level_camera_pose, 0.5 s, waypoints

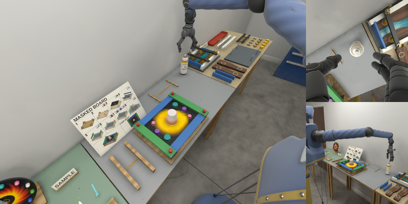R 242 633 1160, 0 100 2, 97 0 25, 89, tips 0 -56 177, 15 55 178, -15 55 178. Base. Camera 1773, -5 74 67, 100 7 0
R561658540500600502597500525089t500500500i500500500m500500500 B500500500

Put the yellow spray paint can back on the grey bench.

done
